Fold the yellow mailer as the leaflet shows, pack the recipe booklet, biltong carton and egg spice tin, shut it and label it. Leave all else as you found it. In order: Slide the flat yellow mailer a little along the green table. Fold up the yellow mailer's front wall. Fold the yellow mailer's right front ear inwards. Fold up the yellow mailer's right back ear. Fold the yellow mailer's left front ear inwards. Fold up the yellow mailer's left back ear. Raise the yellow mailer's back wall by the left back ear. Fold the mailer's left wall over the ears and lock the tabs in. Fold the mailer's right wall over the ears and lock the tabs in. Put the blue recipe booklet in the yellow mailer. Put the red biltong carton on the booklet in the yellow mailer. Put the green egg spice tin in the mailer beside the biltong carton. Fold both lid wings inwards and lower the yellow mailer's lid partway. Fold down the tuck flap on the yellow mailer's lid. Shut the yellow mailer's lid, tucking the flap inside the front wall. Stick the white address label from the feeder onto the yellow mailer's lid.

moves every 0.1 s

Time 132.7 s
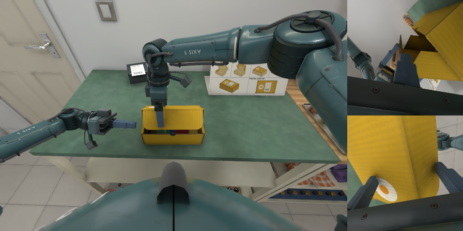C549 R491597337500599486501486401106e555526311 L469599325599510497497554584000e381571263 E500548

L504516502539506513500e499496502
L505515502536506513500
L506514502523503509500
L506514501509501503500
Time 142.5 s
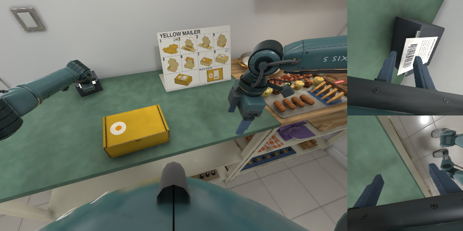C549 R553592326500600500501500400084e612515286 L389612402460571558460429558032e405558297 E500548

L496496506
L499493503500500500485
L500491501
L499491500
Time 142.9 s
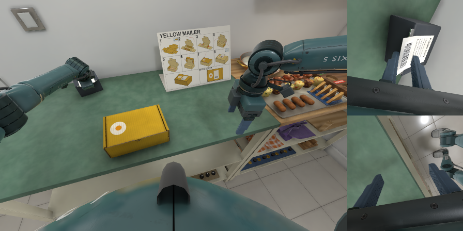C549 R553592326500600500501500400084e612515287 L388610404460571558460429559018e406557298 E500548

L498495501
L499498500
hold
L500499500500500500483
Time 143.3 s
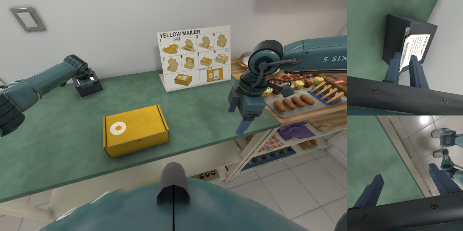C549 R553592326500600500501500400084e612515286 L388608404460571558460429558017e405556298 E500548

hold
hold
hold
hold
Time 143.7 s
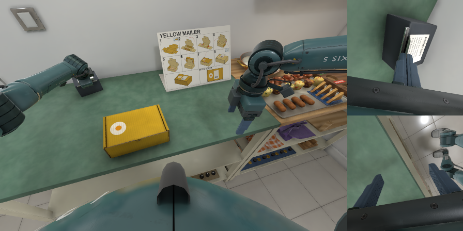C549 R553592326500600500501500400084e612515286 L388608404460571558460429558000e405556298 E500548

hold
hold
hold
hold
hold
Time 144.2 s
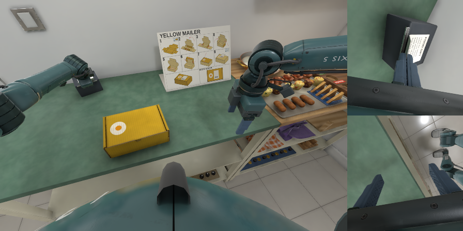C549 R553592326500600500501500400084e612515286 L388608404460571558460429558000e405556298 E500548

L499501500
hold
L499500500
hold
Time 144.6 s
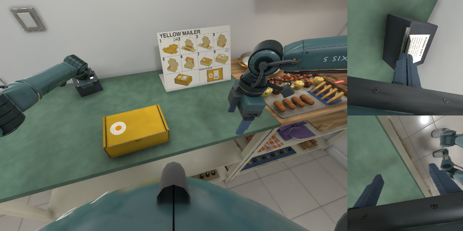C549 R553592326500600500501500400084e612515286 L388608404460571558460429559000e405556298 E500548

hold
L498491501
L498481502
L499470504
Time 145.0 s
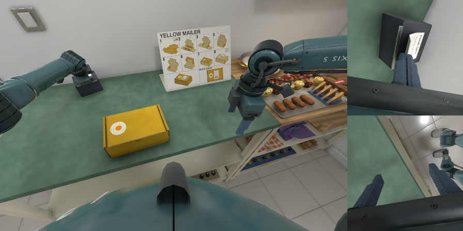C549 R553592326500600500501500400084e612515286 L387603404460571558460429559000e405555298 E500548

L498464505
L497462505
L499467502
L509479493500501500500
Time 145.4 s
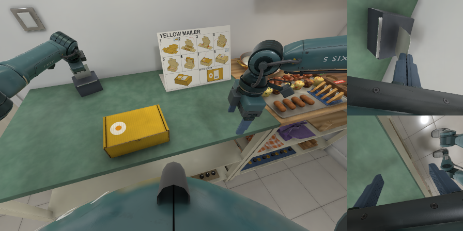C549 R553592326500600500501500400084e612515286 L387589406460571558460429558000e404548299 E500548

L521490482500502500500
L532496471500503500500
L539497466500504500500
L542497464500504500500
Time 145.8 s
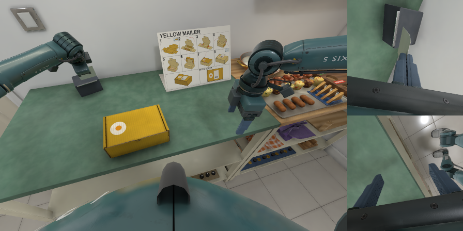C549 R553592326500600500501500400084e612515286 L401586394463570560463429560000e395548292 E500548

L543498464500504500500
L543499464499504500500
L543500463499504500500
L542500463500504500500
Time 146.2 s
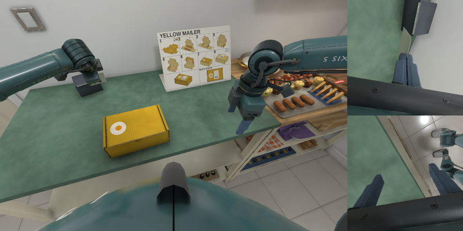C549 R553592326500600500501500400084e612515286 L419585379466570563467429562000e390548287 E500548

L542501463500504500500e498499498
L542501464499504500500
L543501465499504499500
L543503464499504499500
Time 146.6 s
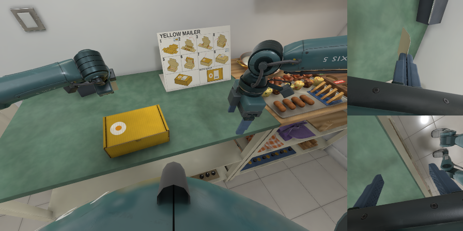C549 R553592326500600500501500400084e612515286 L436585364470571564470429564000e390548287 E500548

L543503464500504500500
L543503464500504500500
L543504464499504500500
L542505464499503500500e521500518
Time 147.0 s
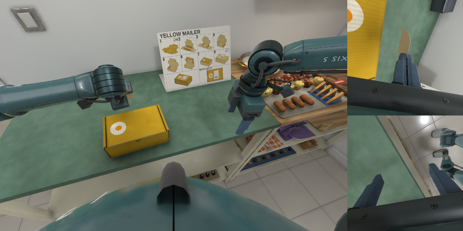C549 R553592326500600500501500400084e612515286 L454587349474571566474429566000e395551292 E500548

L541505466500503500500e525489521
L533504473500503500500e524483519
L522503481e516487513
L511502490499501500500e510492507
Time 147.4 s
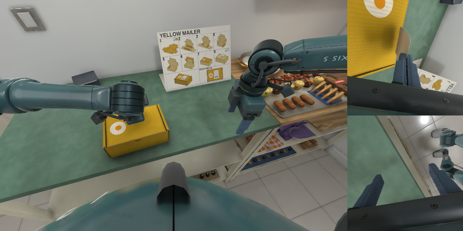C549 R553592326500600500501500400084e612515286 L466588339476570567476429566000e404546299 E500548

L504501496
hold
hold
L501502501
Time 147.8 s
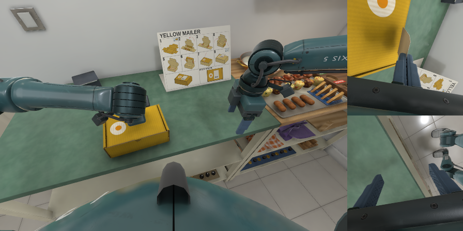C549 R553592326500600500501500400084e612515286 L467588338477571566476429567000e405545300 E500548

L501505500e501497501
L501508499e503493502
L502510498e502495502
L504513491e506495504
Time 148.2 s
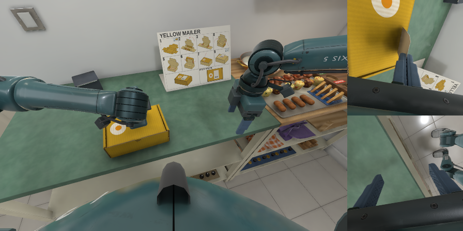C549 R553592326500600500501500400084e612516286 L468592338477571567476429567000e406544301 E500548

L505517485e508496505
L505520483e512496506
L505522486e512499506
L503523490e510504504
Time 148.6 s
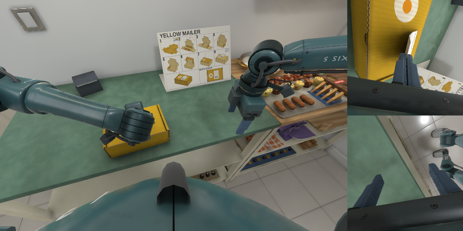C549 R553592326500600500501500400084e612515286 L470601331477571567476429567000e410542303 E500548

L502522494e509502504
L501517496e509498504
L501512498e507498503
L500505499
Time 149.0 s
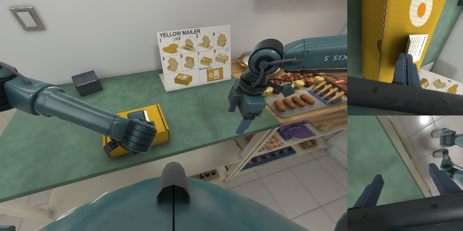C549 R553592326500600500501500400084e612516286 L471607330477571567476429567000e413542304 E500548

L500502499500500500526
hold
L500500500
hold
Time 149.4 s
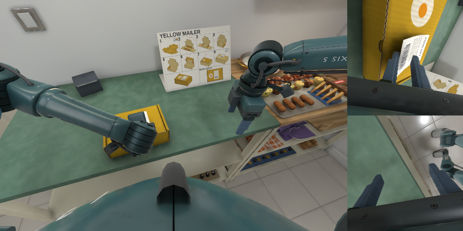C549 R553592326500600500501500400084e612515286 L471607330477571567477429567026e414543305 E500548

hold
hold
hold
hold
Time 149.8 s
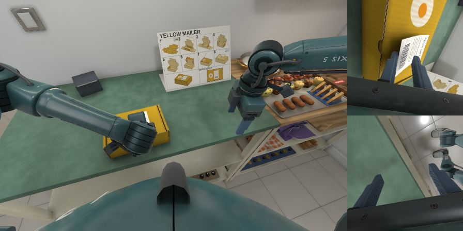C549 R553592326500600500501500400084e612515286 L471607330477571567477429567026e414543305 E500548

L502496494
L504491488499500500500
L506483485494500498500
L504478488487500496500
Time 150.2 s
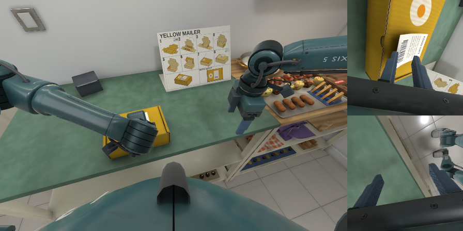C549 R553592326500600500501500400084e612515286 L472604326477573564476432569026e414541305 E500548

L498479501477500493500
L494486516468500490503
L491503530464500487500
L489520537464500487500
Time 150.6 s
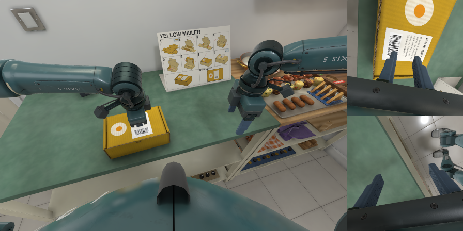C549 R553592326500600500501500400084e612515287 L469600333491597523468475591029e404537299 E500548

L491528529472500489500
L496527513482500493500
L499524502492500497500
L500520499497500499500
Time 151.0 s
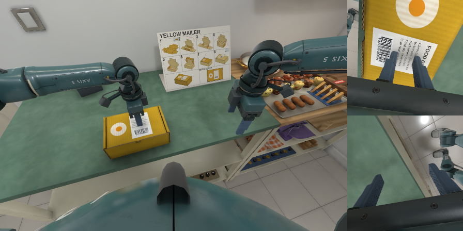C549 R553592326500600500501500400084e612515286 L467611339500600500467500594029e404544300 E500548

L500514500
hold
L500499500
L500492500
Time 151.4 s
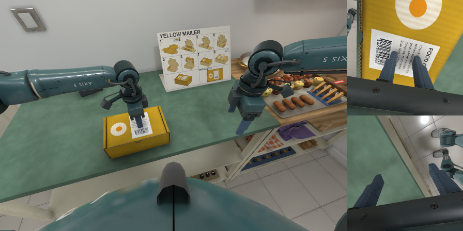C549 R553592326500600500501500400084e612515286 L468612339500600500467500594029e405545300 E500548

L500490500
L500493499500500500540
L500498499500500500540
L500500500500500500540
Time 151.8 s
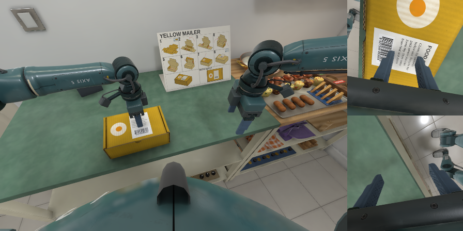C549 R553592326500600500501500400084e612515286 L468609339500600500467500594044e404544300 E500548

L500500501500500500537
hold
hold
hold
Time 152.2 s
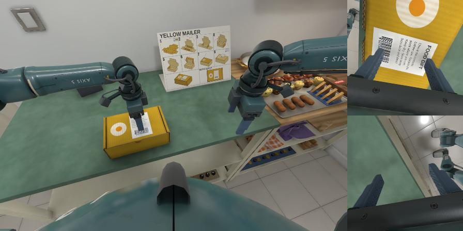C549 R553592326500600500501500400084e612515286 L468609339500600500467500594076e404544300 E500548

hold
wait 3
L500505500
L500512500
L500512500
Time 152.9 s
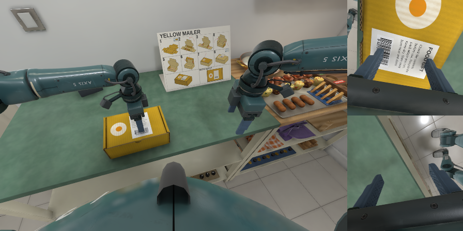C549 R553592326500600500501500400084e612515286 L468612339500600500467500594076e405545300 E500548

L500506500
L500499500
L500492500
L500490500
